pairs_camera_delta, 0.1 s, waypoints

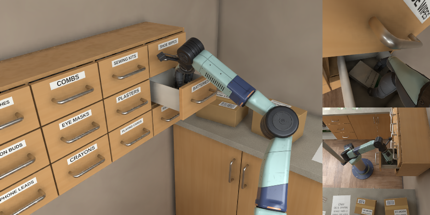R 72 -77 1284, -8 86 50, 0 -51 86, 60, tips 15 9 125, 24 85 126, 6 84 126, -10 40 65, -21 39 59. Camera 1785, -4 -89 -46

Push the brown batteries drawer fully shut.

position x=+11 y=-18 z=-16 rotation rx=+2.3 ry=-9.8 rz=-5.3 grip=-8 thumb thumb_x=+0 thumb_y=+4 thumb_z=+0 index index_x=+0 index_y=-2 index_z=+0 middle middle_x=+0 middle_y=-2 middle_z=-1 ring ring_x=+0 ring_y=+0 ring_z=+0 little little_x=+0 little_y=+0 little_z=+1
